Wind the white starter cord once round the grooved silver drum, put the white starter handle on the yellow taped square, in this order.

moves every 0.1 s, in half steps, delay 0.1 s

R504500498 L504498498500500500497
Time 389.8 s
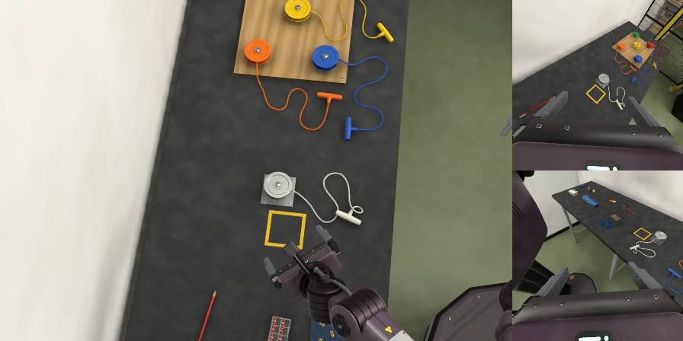C567 R631889423445563445428498569110e742868464 L508882373475568569586483548110e582825272

L509504505
L518512512501496502490
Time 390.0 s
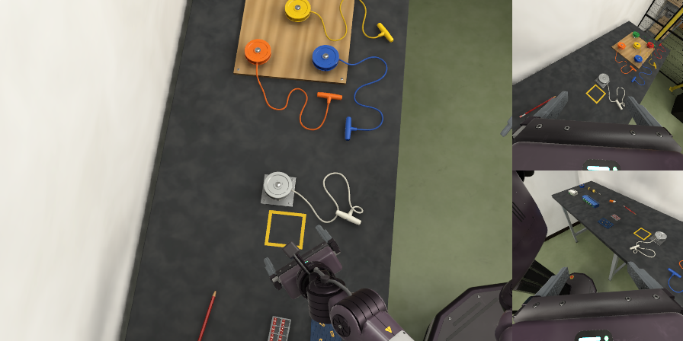C567 R631889423445563445428498569110e742868464 L508882373475568569586483548110e582825272

R502498499 L531522522499494503500
L542532532498492505484
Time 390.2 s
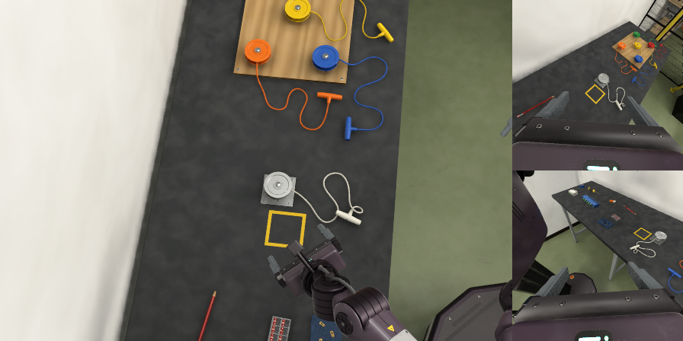C567 R631889423445563445428498569110e742868464 L511885376473568568585484550100e582825272

L547548545498490505500
L546558557498486505491
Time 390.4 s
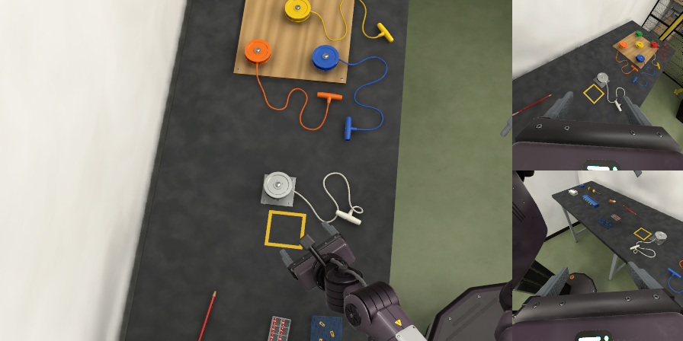C567 R631889423445563445428498569110e741868464 L516890381469568566583487553090e580826273

L536564565498486505500
L525568570499488507490
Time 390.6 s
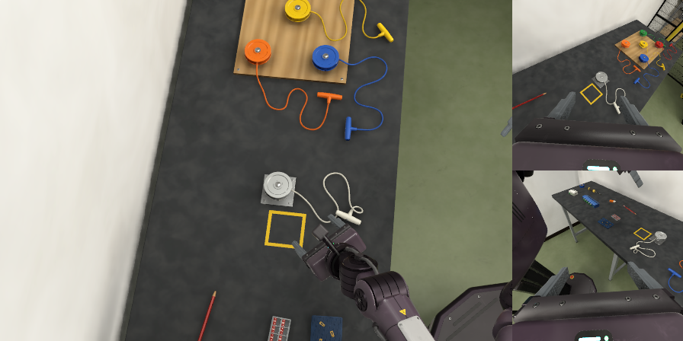C567 R631889423445563445428498569110e741868464 L520897388464568564581489558081e572829276

R502500499 L521570569499488507500
L524570568500488504491
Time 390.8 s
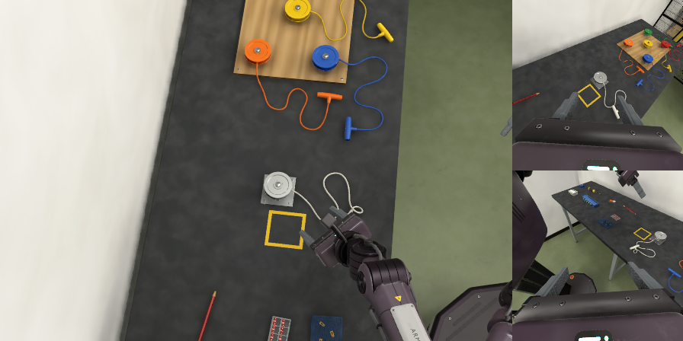C567 R631889423445563445428498569110e742868464 L522905396459568562578491562071e563837281

L533570562500488504500
L545570555498488505491
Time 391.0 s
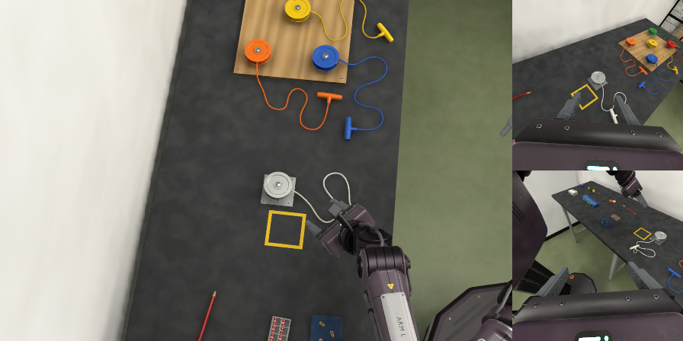C567 R631889423445563445428498569110e742868464 L524911402457567560576491564062e558843284

L557566548498488505500
L566564537498490505495
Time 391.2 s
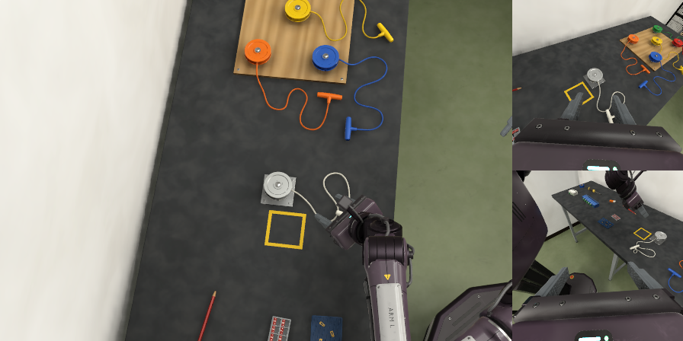C567 R631889423445563445428498569110e742868464 L529919408453567558573493568053e551856291

L574564525499488507500
L577562513499486507500
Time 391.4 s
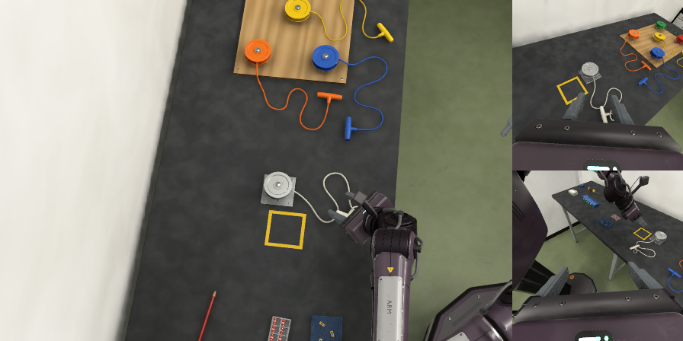C567 R631889423445563445428498569110e742868464 L539928412448566554570496572048e549874300

L564558508500488504500
L540556507500490504500
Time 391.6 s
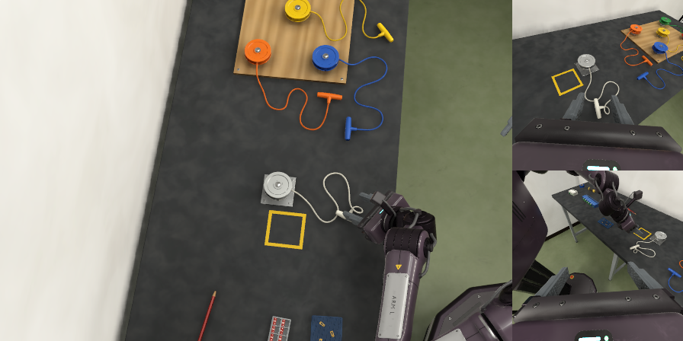C567 R631889423445563445428498569110e742868464 L546935413445565552566497575048e549882303

L521554504498490505500
L508546503500492504500
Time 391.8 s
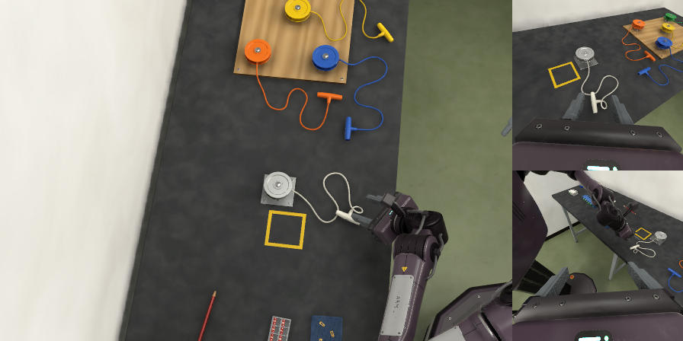C567 R631889423445563445428498569110e742868464 L549941414441565548563499577048e549884306

L498536505501494502500
L494520502
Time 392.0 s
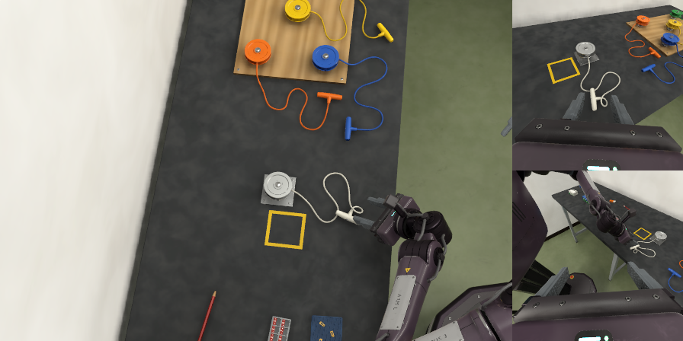C567 R631889423445563445428498569110e742868464 L549946415440564547561500579048e547883310

hold
hold
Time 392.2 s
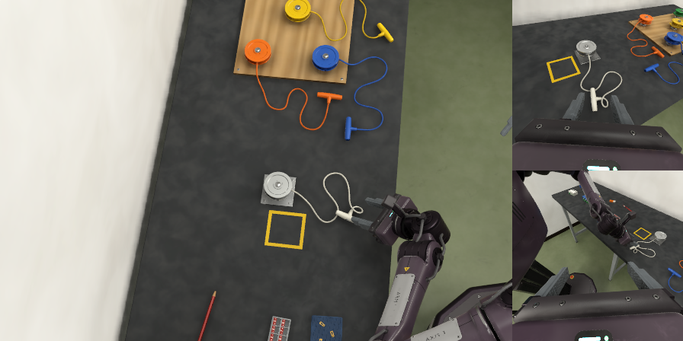C567 R631889423445563445428498569110e742868464 L548947415440565547561500579048e547883310

hold
hold
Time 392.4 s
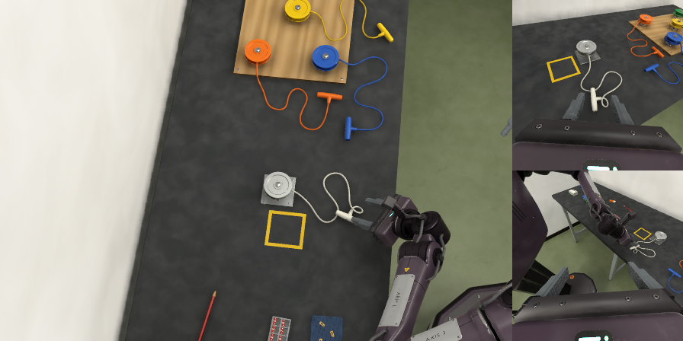C567 R631889423445563445428498569110e742868464 L548946415440564547561500579048e547883310

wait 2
L503498497
hold
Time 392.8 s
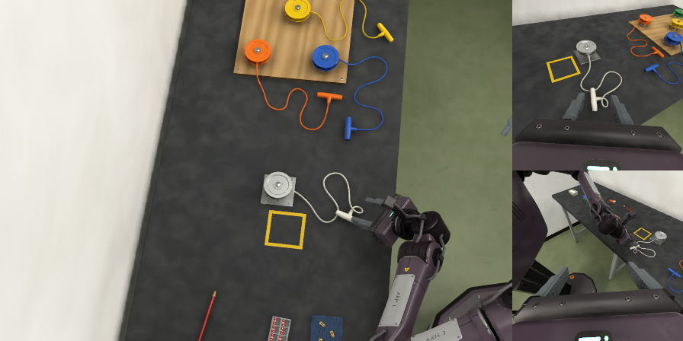C567 R631889423445563445428498569110e742868464 L548946415440564547561500579048e547883310

L504500498
hold
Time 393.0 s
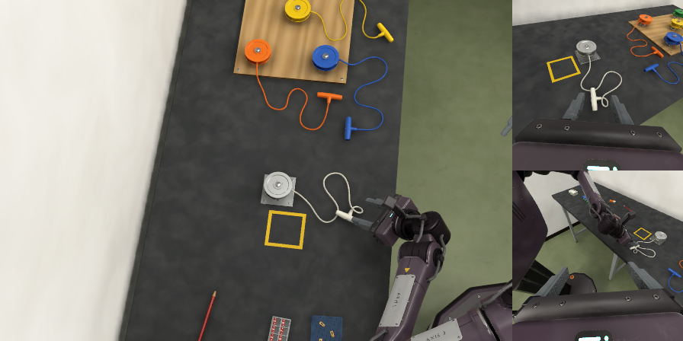C567 R631889423445563445428498569110e742868464 L549946415440564547561500579048e547883310

hold
L497512499499500503483
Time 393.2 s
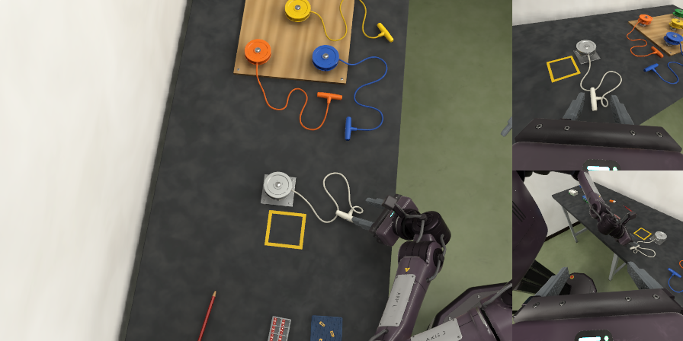C567 R631889423445563445428498569110e742868464 L549946415440564547561500579048e547883310

L494526502
L492538506500500500500
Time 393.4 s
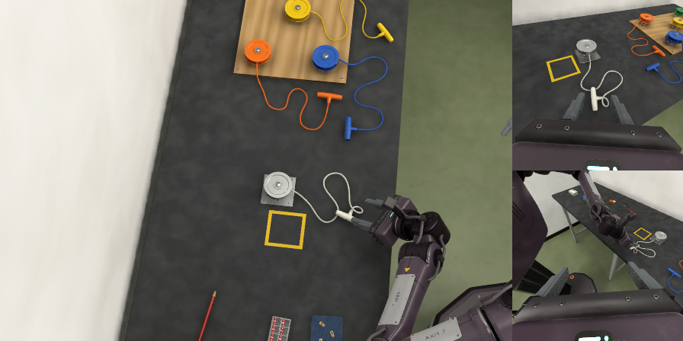C567 R631889423445563445428498569110e742868464 L548948415439564547561501579048e547883311

L493548505
L497548503
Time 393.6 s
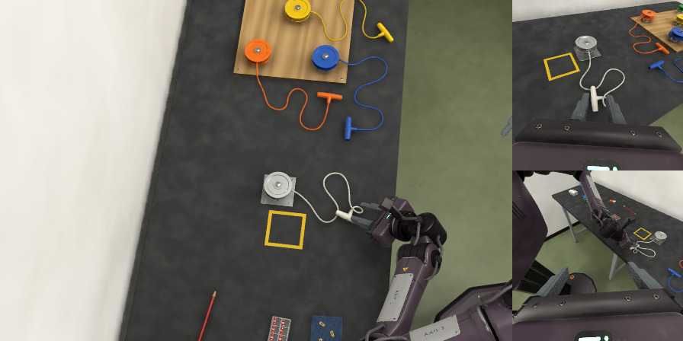C567 R631889423445563445428498569110e742868464 L547953416439564547561500579031e546884313

L498540501
L499530498
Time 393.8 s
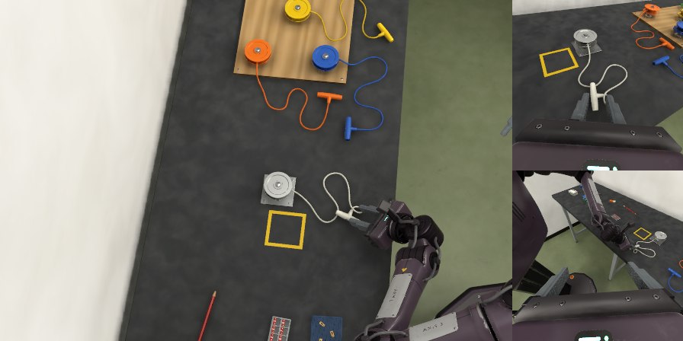C567 R631889423445563445428498569110e742868464 L546959417439564547561500579031e546885317

L501524497
L502512499
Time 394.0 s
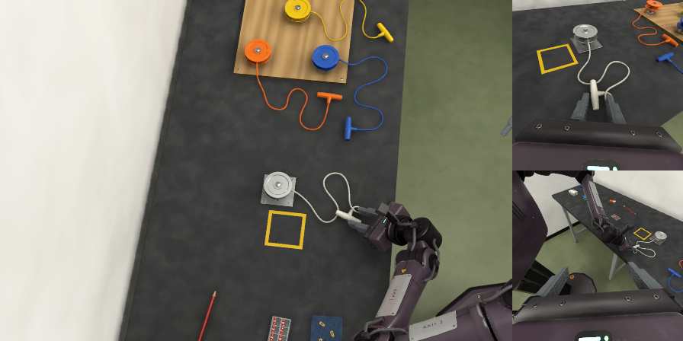C567 R631889423445563445428498569110e742868464 L546961416439564547561500579031e546886318

hold
L501498497
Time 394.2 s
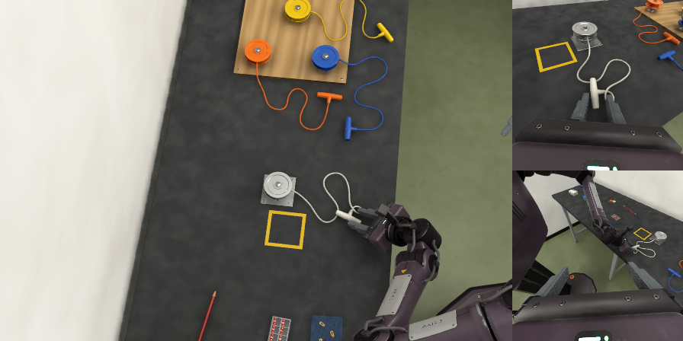C567 R631889423445563445428498569110e742868464 L546963417439564547561500579031e546886318

L501498497500498500469
L501500497
hold
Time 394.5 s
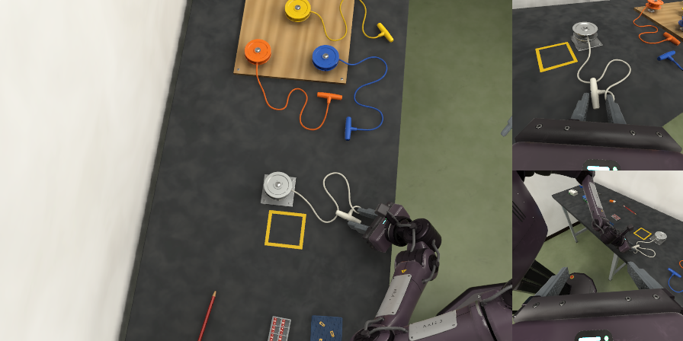C567 R631889423445563445428498569110e742868464 L546963417439564546561500580031e546887319

hold
hold
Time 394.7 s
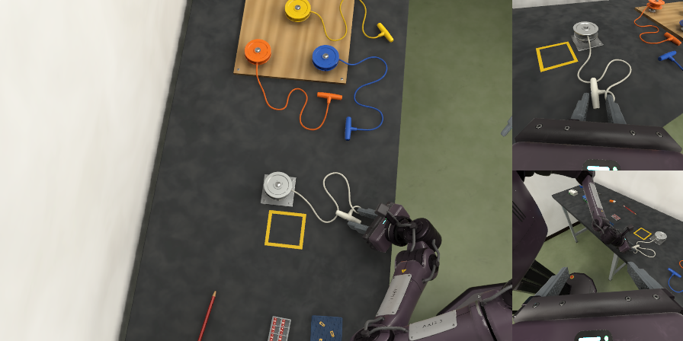C567 R631889423445563445428498569110e742868464 L546963416439564546560500580027e546887319

hold
hold
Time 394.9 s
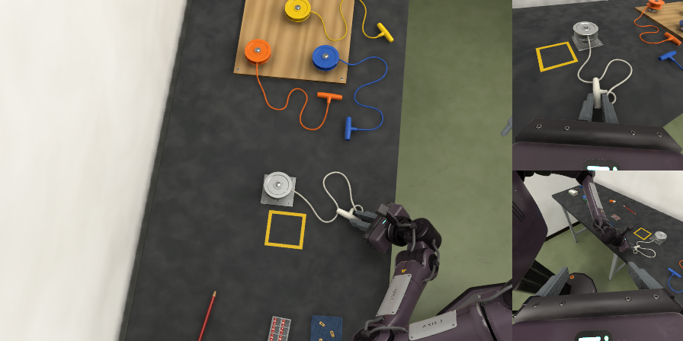C567 R631889423445563445428498569110e742868464 L546963416439564546561500580013e546887319

hold
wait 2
L501484497
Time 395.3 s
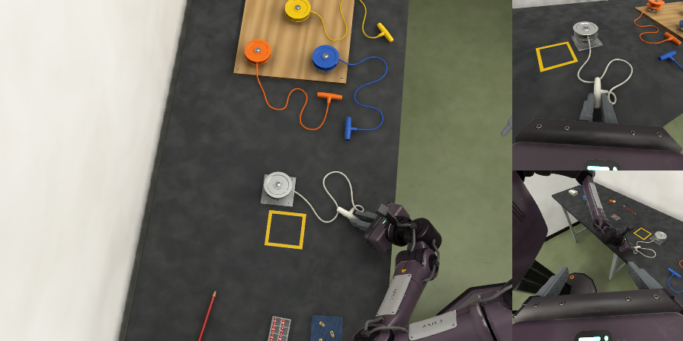C567 R631889423445563445428498569110e742868464 L546963417439564546561500580012e546887319

L500466496
L494446492500502500500
